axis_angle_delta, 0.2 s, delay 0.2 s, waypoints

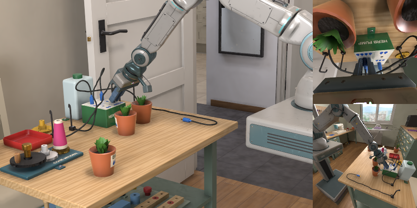R 784 122 88, 63 6 -77, -10 99 0, 13. Base. Camera -555 1350 589, 65 -70 -28, -74 -67 -3

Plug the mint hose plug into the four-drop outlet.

position: -0.6 -0.1 0.7; rotation: -0.06 1.00 0.02 0.3; gripper: 2.7
base: 0.0 0.0 0.0
